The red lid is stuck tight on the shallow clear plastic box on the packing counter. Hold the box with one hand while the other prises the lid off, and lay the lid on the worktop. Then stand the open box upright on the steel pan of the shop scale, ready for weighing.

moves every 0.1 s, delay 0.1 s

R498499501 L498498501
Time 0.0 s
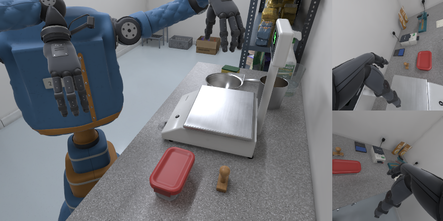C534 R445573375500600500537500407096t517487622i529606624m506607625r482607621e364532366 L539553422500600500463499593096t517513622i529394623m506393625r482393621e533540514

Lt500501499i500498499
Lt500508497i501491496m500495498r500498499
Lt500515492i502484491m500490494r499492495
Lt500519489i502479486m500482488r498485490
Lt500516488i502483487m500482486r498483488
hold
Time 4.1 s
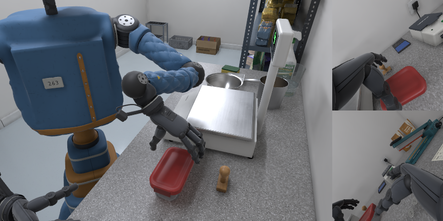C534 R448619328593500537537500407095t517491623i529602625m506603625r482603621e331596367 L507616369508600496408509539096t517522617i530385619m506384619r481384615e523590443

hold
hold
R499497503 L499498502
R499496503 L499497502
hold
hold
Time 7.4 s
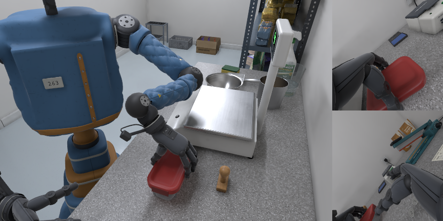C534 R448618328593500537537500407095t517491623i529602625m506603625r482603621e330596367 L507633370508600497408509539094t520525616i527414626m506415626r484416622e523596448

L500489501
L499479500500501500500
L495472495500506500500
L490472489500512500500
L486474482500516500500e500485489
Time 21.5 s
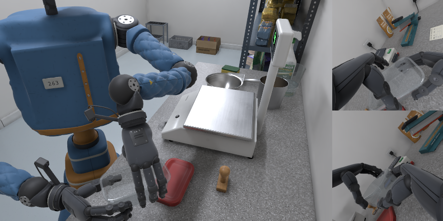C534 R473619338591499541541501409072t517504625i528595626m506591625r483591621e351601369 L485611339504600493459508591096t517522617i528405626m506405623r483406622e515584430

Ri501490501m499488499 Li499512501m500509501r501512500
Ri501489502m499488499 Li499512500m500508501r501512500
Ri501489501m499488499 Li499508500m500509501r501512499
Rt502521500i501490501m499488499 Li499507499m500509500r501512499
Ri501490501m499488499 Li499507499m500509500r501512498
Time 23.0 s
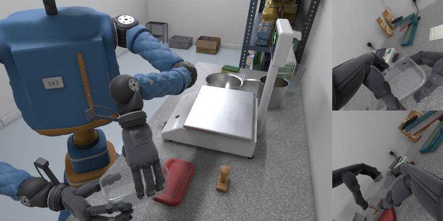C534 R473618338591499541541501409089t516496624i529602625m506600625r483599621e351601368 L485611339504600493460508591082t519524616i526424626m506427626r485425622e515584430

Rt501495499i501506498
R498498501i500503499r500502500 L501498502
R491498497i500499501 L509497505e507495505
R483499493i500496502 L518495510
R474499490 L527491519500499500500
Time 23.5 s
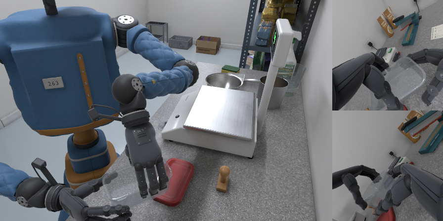C534 R469618336591499541541501409096t517491623i529605624m506604625r482603621e348600368 L490611340504600493459508591082t520524616i526424626m506427625r485425622e518583432

R466499487 L533489528500498500500
R461499484 L534486535500494500500
R460499483 L532485539500491500500
R464498484 L529484542500489500500
R470499488 L528485544500488500500
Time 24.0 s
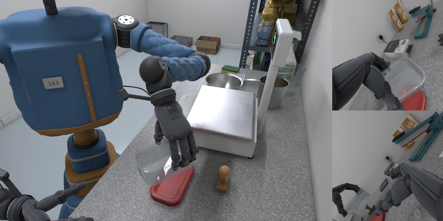C534 R450619328591499541541501409095t517491623i529601625m506604625r482603621e334593365 L508604359505600492448509585082t520524616i526424626m506427625r485425622e530581449

R478499492 L528488544500488500500e517491534
R485499495 L528490545501489500500e516490537
R493498498 L528492545501489500500e513492538
L527494545500489500500e511491541
L528496546500488500500
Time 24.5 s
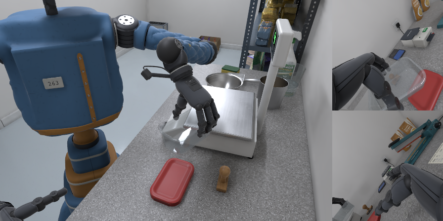C534 R443619325591499541541501409095t517491623i529601625m506604625r482603621e330591364 L522600380507600493433509574082t520524616i526424626m506427625r485425622e537577466

L528497546500488500500
L527498545501489500500
L527498545501489501500
L527498545500489501500
L527498544500489500500
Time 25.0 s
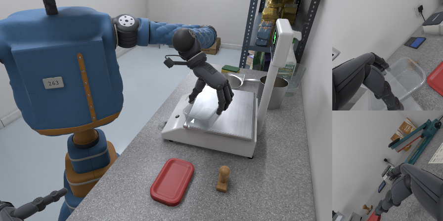C534 R443619325591499541541501409095t517491623i529601625m506604625r482603621e330591364 L539599407507600494417509556082t520524616i526424626m506427625r485425622e540567498

L525498542500490500500
L523499539500491500500
L521500536501491500500
L520501532501491500500
L518503529500493500500
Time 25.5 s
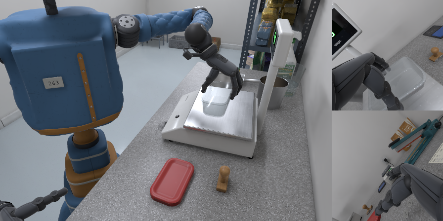C534 R443619325591499541541501409095t517491623i529601625m506604625r482603621e330591364 L552600428508600496409509540082t520524616i526424626m506427625r485425622e534554519

L515504526500494500500e489489519
L511508521500496500500e491493515
L508511515500497499500e495496508
L504513509
L501513504500500500500
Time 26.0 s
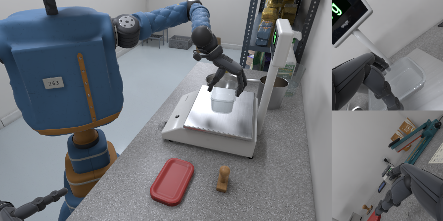C534 R443618325591499541541501409095t517491623i529601625m506604625r482603621e330590364 L559605437509600497406509533082t520524616i526424626m506427625r485425622e529550526

L499511501
L498507501
L498504501
hold
hold
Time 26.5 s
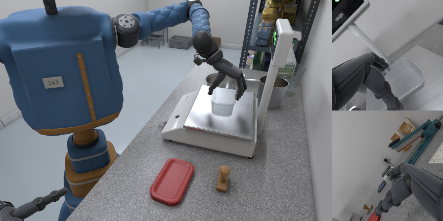C534 R443619325591499541541501409095t517491623i529601625m506604625r482603621e330590364 L559608438508600496406509534082t520524616i526424626m506427625r485425622e529549526

hold
hold
R499499500
hold
R499498500
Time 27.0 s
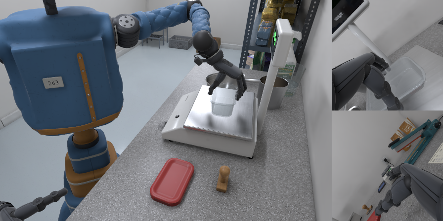C534 R443619325591499541541501409095t517491623i529601625m506604625r482603621e331590364 L559609437508600497406508534082t520524616i526424626m506427625r485425622e529550526

hold
hold
hold
Lt500499500i501488500m500490501r499488501
R499499501 Li501490500m500488502
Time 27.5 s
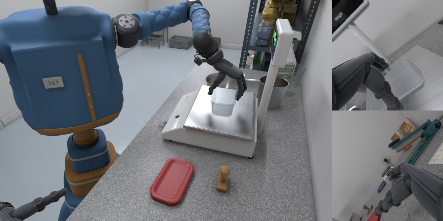C534 R443619324591499541541501409095t517491623i529601625m506604625r482603621e331590364 L559609438507600497406508534084t520523616i526421626m506425626r485423622e529550526

Li501488500m500488502r499488500
L498499500t500501500i501494500m500488501r499488499
Li500498501m500487500r499488499
Li500499501m500487500
Li500497500m500489498r499493500
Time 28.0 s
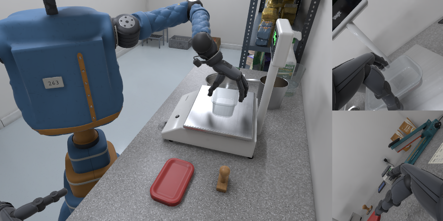C534 R443619325591499541541501409095t517491623i529601625m506604625r482603621e331590364 L559610437508600497406509534096t520523617i527410626m506403628r483403622e529550526

Li501494500m500492498r499494500
Li501494499m500494497r499494500
Li501494499r500495499
Li501493498m500498499
Li500496499
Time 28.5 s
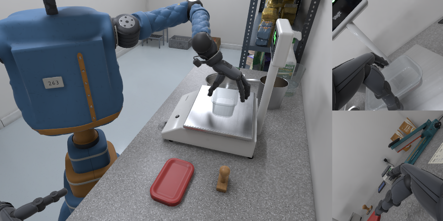C534 R443619325591499541541501409095t517491623i529601625m506604625r482603621e331590364 L559610437508600497406509534096t520523617i528402626m506394625r482394621e529550526

L498497501t497496502i501488495m500493497r499493496
L496492502t497499500i501486493m500490495r499491495
L494484503r499492496
L494474503t499501499
L494465502m500499499
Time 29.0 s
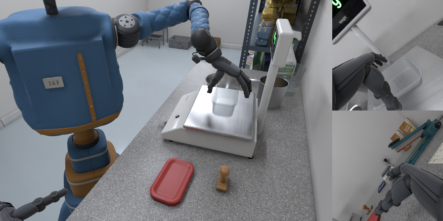C534 R443619325591499541541501409095t517491623i529601625m506604625r482603621e331590364 L557603438508600497406509534096t517522617i530385618m506384620r481385616e528549527

L491461503
L486462505
L485467506
L486473506
L489480504
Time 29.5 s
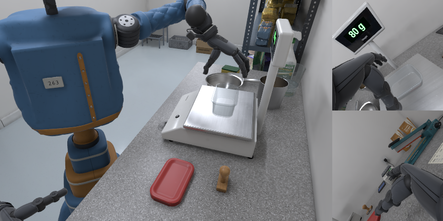C534 R443619325591499541541501409095t517491623i529601625m506604625r482603621e331590364 L551585440508600496406509534096t517522617i530385618m506384619r481384616e527547530

L492486503
hold
L498497501
hold
hold
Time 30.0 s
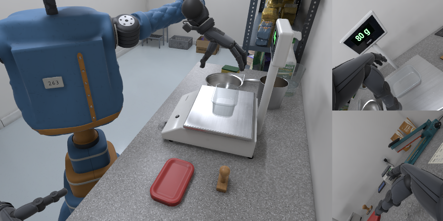C534 R443619325591499541541501409095t517491623i529601625m506604625r482603621e331590364 L550582441508600497406509534096t517522617i530385618m506384619r481384616e527547530

hold
hold
hold
hold
hold
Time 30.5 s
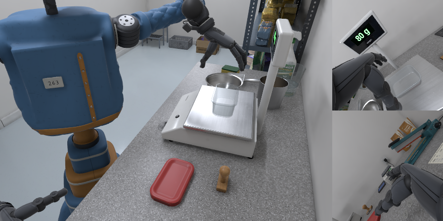C534 R443619325591499541541501409095t517491623i529601625m506604625r482603621e331590364 L550582441508600497406509534096t517522617i530385618m506384619r481384616e527547530

done
